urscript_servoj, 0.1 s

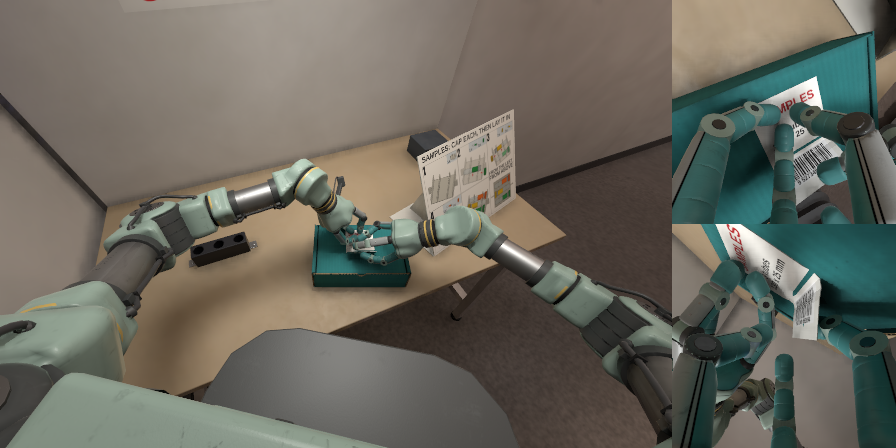R joints 51 32 -69 91 -91 53 12, 494 27 122, 1 86 -51, -99 -6 -12, 30, tips 0 -20 147, 26 12 148, -18 10 146. L joints 59 30 -71 93 -134 76 -29, 555 54 92, 22 -44 -87, 38 -79 49, 10, tips 0 14 147, 10 -6 146, -11 -6 146. Torso joints 434. Base. Camera 101 15 665, 63 12 -76, 19 -98 0
servoj([0.8983, 0.5499, -1.1993, 1.5817, -1.5818, 0.9288, 0.2048]) # right
rq_move(202) # right
set_thumb([0.000, -0.020, 0.147]) # right
set_index([0.026, 0.012, 0.148]) # right
set_middle([-0.018, 0.010, 0.146]) # right
servoj([1.0243, 0.5306, -1.2312, 1.6256, -2.3451, 1.3204, -0.5065]) # left
rq_move(237) # left
set_thumb([0.000, 0.014, 0.147]) # left
set_index([0.010, -0.006, 0.146]) # left
set_middle([-0.011, -0.006, 0.146]) # left
set_torso([0.434])
set_base([0.000, 0.000, 0.0000])

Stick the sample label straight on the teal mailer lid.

servoj([0.9251, 0.6148, -1.1860, 1.6640, -1.5783, 0.9502, 0.2477]) # right
rq_move(208) # right
set_thumb([0.000, -0.019, 0.146]) # right
set_index([0.021, 0.009, 0.147]) # right
set_middle([-0.017, 0.010, 0.146]) # right
servoj([1.0173, 0.5289, -1.2354, 1.6186, -2.3472, 1.3184, -0.5069]) # left
rq_move(212) # left
set_index([0.019, -0.014, 0.151]) # left
set_middle([-0.017, -0.014, 0.150]) # left
set_base([0.000, 0.000, -0.0002])
